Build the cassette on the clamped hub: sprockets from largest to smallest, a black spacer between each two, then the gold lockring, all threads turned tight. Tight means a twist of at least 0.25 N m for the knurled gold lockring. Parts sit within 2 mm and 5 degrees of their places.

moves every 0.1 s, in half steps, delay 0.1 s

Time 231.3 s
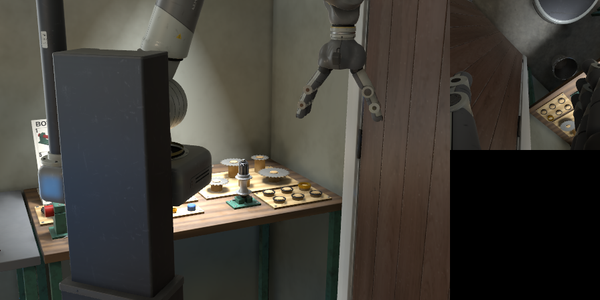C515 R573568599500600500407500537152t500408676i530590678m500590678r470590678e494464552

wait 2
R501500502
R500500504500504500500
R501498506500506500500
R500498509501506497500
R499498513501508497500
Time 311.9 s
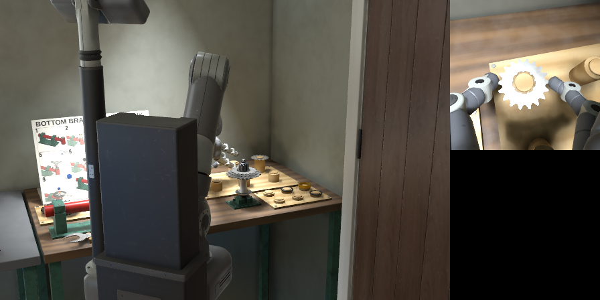C515 R481651760491572569599498516073t500449676i530625657m500545678r470622659e492549629

Rt500508499
Rt500510498
Rt500512498
Rt500513498
Rt500513498
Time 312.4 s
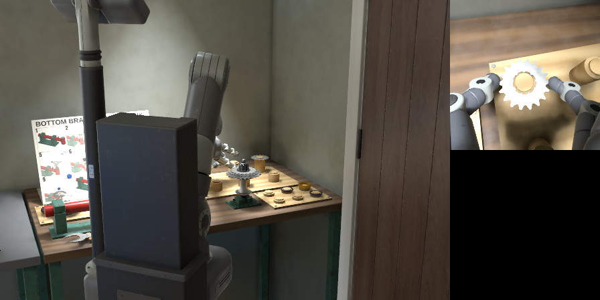C515 R481651760491572569599498516071t500451675i530625657m500546678r470622659e492549629

hold
hold
R500486500
R502472499
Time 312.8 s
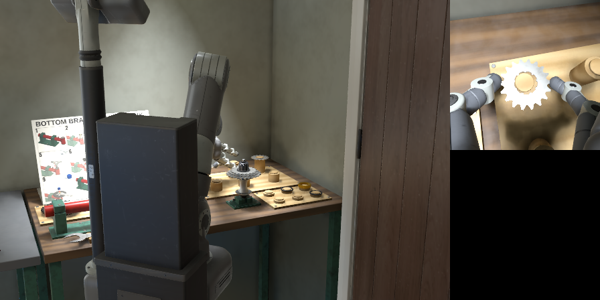C515 R481651760491572569599498516071t500453675i530625657m500548679r470622659e492549629

R505466496502502499500
R506468489500504500500
R514466472500510500500
R526464455500516500500
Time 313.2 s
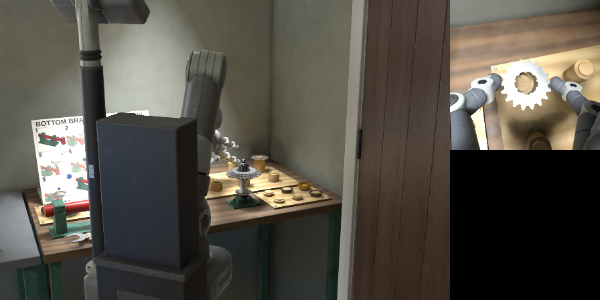C515 R482644758492572569599498513071t500454675i530625657m500548679r470622659e490547625

R534458439500522500500
R542456428499526498500
R546452422499528498500
R548454421499530498500
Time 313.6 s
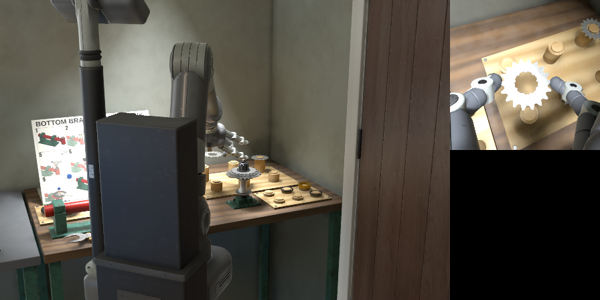C515 R490635744505572570600497496071t500454675i530625657m500548679r470622659e481540611

R550460421499530498500
R550466421499530498500
R553474417499530498500
R554482414497530499500
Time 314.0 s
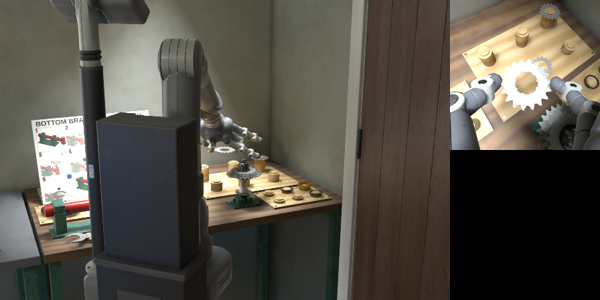C515 R501627727520571567597497474071t500454675i530625657m500548679r470622659e477536593

R553486417497528499500
R549488423499526498500
R538494439499522498500
R526502455497516499500
